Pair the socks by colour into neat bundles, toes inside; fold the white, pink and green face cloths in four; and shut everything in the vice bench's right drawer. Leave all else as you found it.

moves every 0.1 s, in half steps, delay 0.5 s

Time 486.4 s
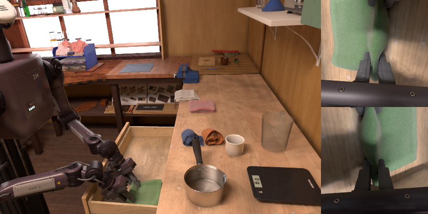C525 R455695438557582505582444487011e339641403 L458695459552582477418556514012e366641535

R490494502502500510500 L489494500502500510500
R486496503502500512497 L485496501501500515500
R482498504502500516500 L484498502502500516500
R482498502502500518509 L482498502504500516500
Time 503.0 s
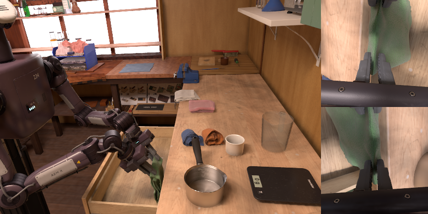C525 R481657435564577503577437488009e364639404 L484657456559577477423563513011e391636533

hold
hold
hold
hold
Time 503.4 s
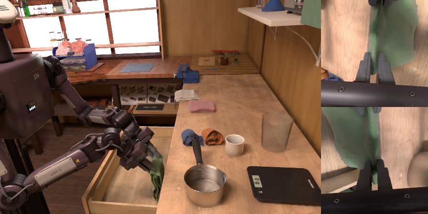C525 R481655435565576503575436487009e364639403 L485655456561576477425565512011e392635533

hold
hold
hold
hold
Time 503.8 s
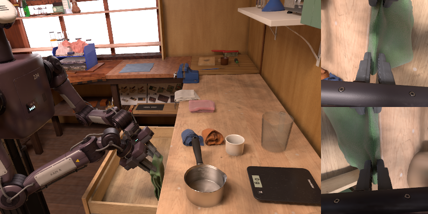C525 R481655435565576503575436487009e364639403 L485655456561576477425565512011e392635533

hold
hold
hold
hold
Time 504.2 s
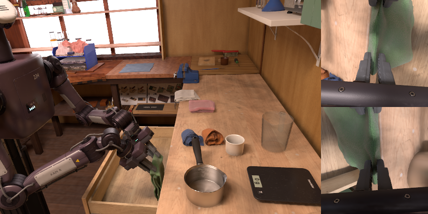C525 R481655435565576503575436487009e364639403 L485655456561576477425565512011e392635533

hold
R500498500
R502500499 L502502499
R504504499 L504506501
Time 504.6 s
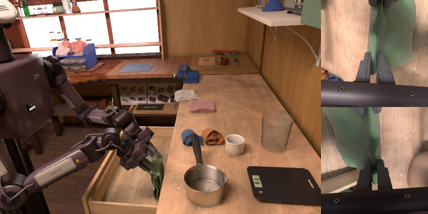C525 R481655435565576503575436487009e364639403 L485655456561576477425565512011e392635533

R508512499498500501500 L508512499
R510520498 L513520500499502498500
R508524497 L510524498
R502526499 L502526499500500500500
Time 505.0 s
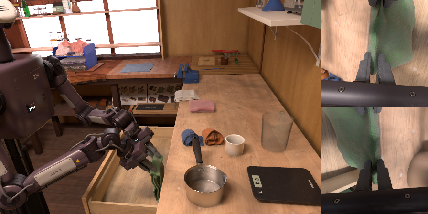C525 R482655435565576503575436487009e364639403 L485655456561576477425565512011e392635533

R492524501501502502500 L492524501501500502500
R481522501 L482522504499500504500
R475518503499500503500 L476516504
R472512504499500504500 L472512504501500502500
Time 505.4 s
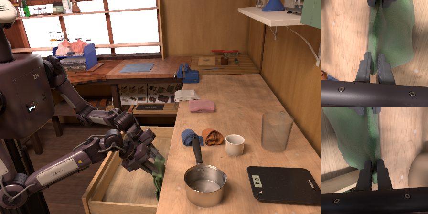C525 R484658434565576503576436488009e365639404 L487658456561576477425565513011e393635533

R470508505501500504500 L470510505501500504500
R470508505 L470508505501500504500
R471508502501500502500 L472508504
R471512502499500504500 L472510504501500502500
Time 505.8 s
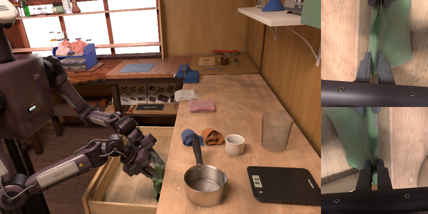C525 R482664434564577502577437487009e363639403 L485664456559577476423563513011e391636535

R472512504 L472514504501500504500e481506501
R474516503501500502500 L474516505e483506500
R475518503501500504500 L475518503501500502500e488502507
R475518503 L476520504501500502500e493500509
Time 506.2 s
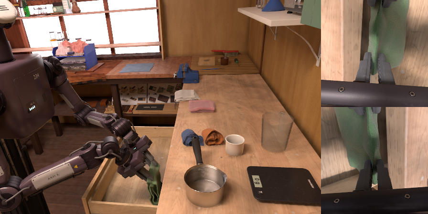C525 R476667435562579503578439487009e358640401 L479667457558578477422561513011e388636537

R478518504501500502500 L478520504501500504500e492500507
R478520504501500502500 L478520504e491502505
R477520502499500503500 L478522504499500504500e491502505
R479522501499500504500 L477522502e493500505
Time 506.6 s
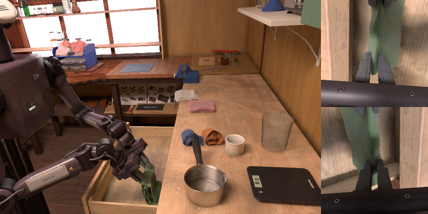C525 R470670436560580503580441487009e354640400 L473670458556580477421560514011e384637539

R479522501 L480522503501500504500
R480524503501500504500e484502510 L482524502
R482524502501500504500e487502511 L482524502501500504500
R482524502e489502506 L482524504
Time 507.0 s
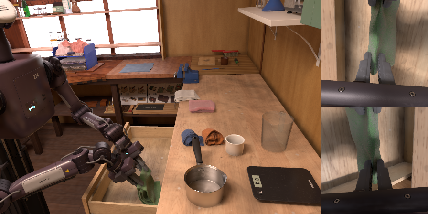C525 R465675437558581503581443486009e351640398 L469675459554581478420558514011e382637541

R482524502499500503500 L482524502499500504500
R482524502499500504500 L482524502
R483524500501500504500 L484524502501500504500
R484524502501500504500 L484526504501500504500
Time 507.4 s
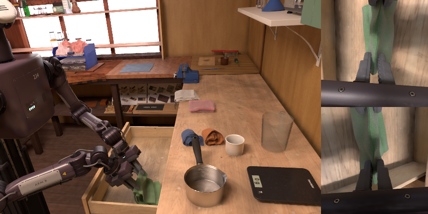C525 R461680437556583504582445486009e347641400 L465680459552582478418556514011e380637543

R484524502 L484526502501500504500
R484524502501500502500 L484524502501500504500
R484526502501500504500 L484524504
R484524502499500504500 L484526504501500504500
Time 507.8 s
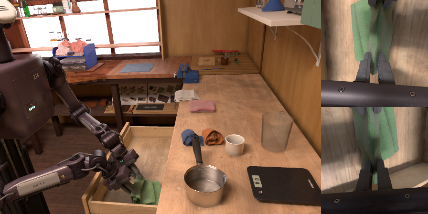C525 R458686438554584504584447486009e345641400 L461686459550584478417554514011e379637544

R488518502 L488522502
R494514500 L492516503
hold
R500504500501500502500
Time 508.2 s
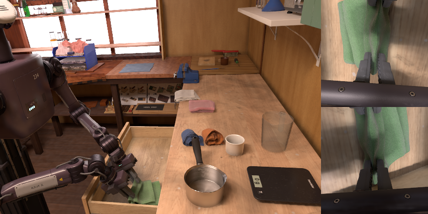C525 R454691438552585504585449486009e342641400 L458691460548585478416552514011e378637544

hold
hold
R497504499
hold
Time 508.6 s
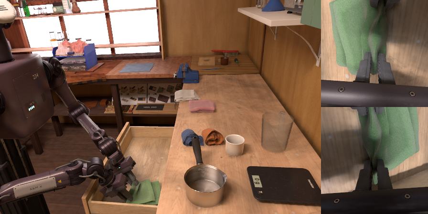C525 R452695438551586504585449486009e342640400 L456694460548585478416552514011e377637545

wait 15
R506500500501500502515 L499506504502498506512
R512494498501500502533 L504502505503498508530
R516492496 L510500505
R518492498498500501540 L516496503503498503540
R517488500500500500534 L518488498501498502529
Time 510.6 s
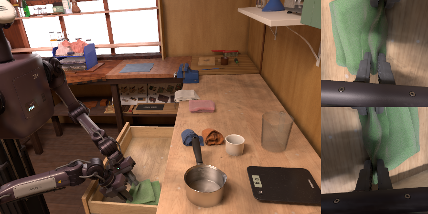C525 R452695438551586505585450486009e342641400 L456694460548585478416552514011e377637545

R515486499 L516486496500500500500
R508490499 L508490499
hold
R494498500 L494498500
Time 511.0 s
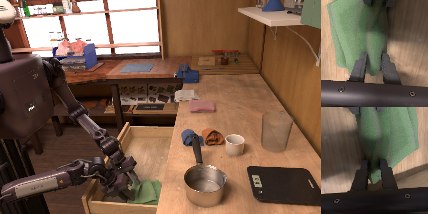C525 R455694438551586505586451486033e344641401 L458694460546587479414549514038e378638542

R485498501499500503500 L485498501501500502500
R480498503 L480498503501500504500
R478496504501500504500 L477496502499500504500
R477496502501500504500 L477496502499500504500
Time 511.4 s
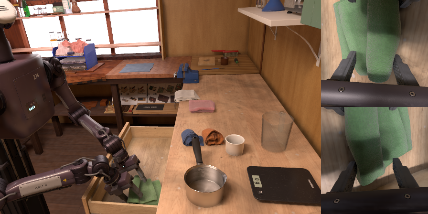C525 R458692438550586505586451486060e346641402 L461692460545587480414548514060e379638541

R478496504501500504500 L477498502
R478498504 L480498503501500502500
R484496502501500502500 L484496502501500504500
R490494502 L490492502
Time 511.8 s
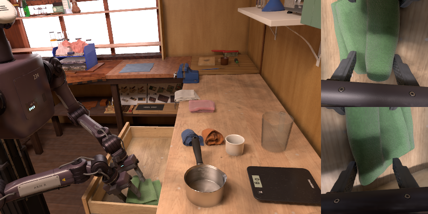C525 R455692438549587505587452486060e344641401 L458692460544588480413547514060e376638541

R496488501 L496488499
R498478501 L498478501
R499470498 L500470500
R499466498 L500466500
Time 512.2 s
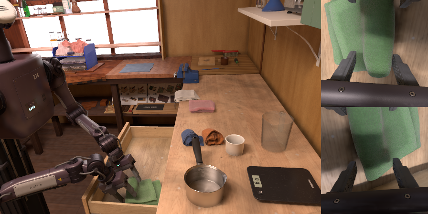C525 R451691439547588505588454485060e341641401 L454691461542589480412545514060e374639542

R498464501 L498464501
R498470501 L498470501
R498476501 L499476498
R498482501 L499482498
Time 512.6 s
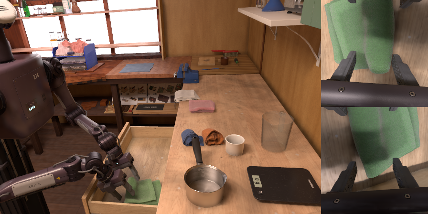C525 R450688439546588506588455485060e341641400 L453689461541589480411544515060e373639542

R500488500 L498488501
L498494501
L498498501
R498498501
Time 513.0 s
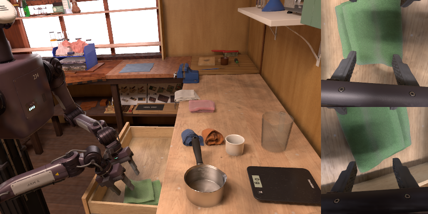C525 R450681439546588506588455485060e341641400 L453682461541589480411544515060e372639540

hold
R498498501 L498498501
R499492504 L501492504
R502482506500500500494 L503482508499500498494
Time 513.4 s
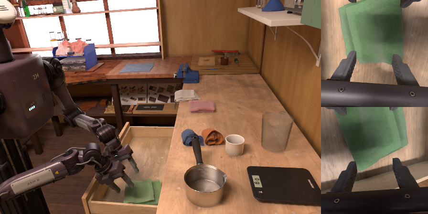C525 R450678439546588506588455485060e342641400 L453679461541589480411544515060e372640539

R506466511499500498500 L508466510499500496500
R510452516501500496488 L514452514498500494488
R516448513 L518446515498502494500
R519448510501498497488 L521446511499502496483
R521448505499498496500 L523446504499500496500
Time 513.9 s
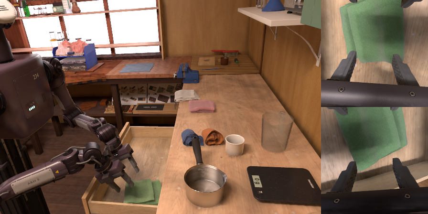C525 R450677439546588506588455485060e342641400 L454678461541589480411544514060e372640539

R523448500499500496492 L525446499498500494492
R529448498501500496500 L531448497
R531450497501500496492 L533452497501500496493
R534454494499500496500 L535454496
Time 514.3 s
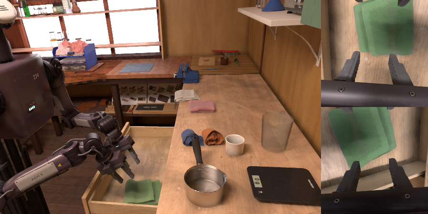C525 R454666442549587506587453486042e348641400 L458666464544587479413547515041e369641534

R538456495499500496492 L537456497499500496492
R541458496498500494500 L540458494498500494500
R543462495498500494493 L542460493500500494492
R545462494500500494500 L545462494500500494500
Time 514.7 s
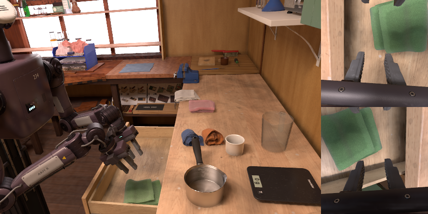C525 R459656442551586506586450486028e354641402 L464656464546586478415550514027e371641528

R547464494500500494496 L547464494500498494496
R549468495499500492500 L547468496499498492500
R547472494499500492495 L547472496497500492495
R535480496 L535480496498500494500
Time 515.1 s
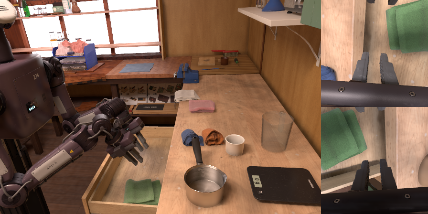C525 R470646440554584505584447487011e365639406 L474646463550584477417553514010e380640519

R520488497499500496500 L519486495
R508492497 L508492499
hold
R498498501
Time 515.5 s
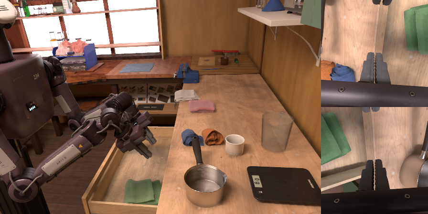C525 R481639439558581505581443487000e374637409 L485639462554581477419557513000e389637516

hold
hold
B500504500
B501510500
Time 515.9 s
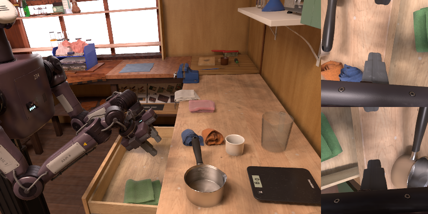C525 R484637438559580504580442487000e376636409 L488637461555580477420558513000e391636516

B503518500
B504525500
B504532500
B504538501
B505543501
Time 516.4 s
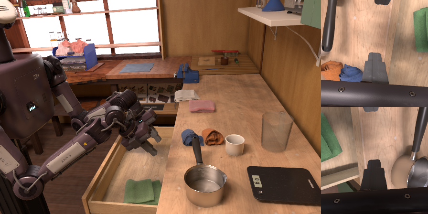C525 R484637439559580504580441487000e376636410 L488637461555580477420559513000e391636516

B506548500
B507553500
B507557500
B508561501
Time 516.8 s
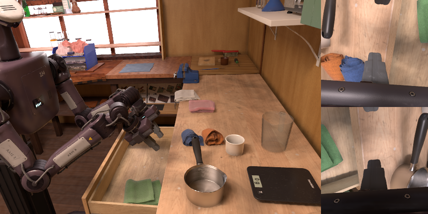C525 R487638449559580504580442487000e379636420 L491638471555580477420558513000e394636526

B508563501
B508565501
B508566500
B509567500
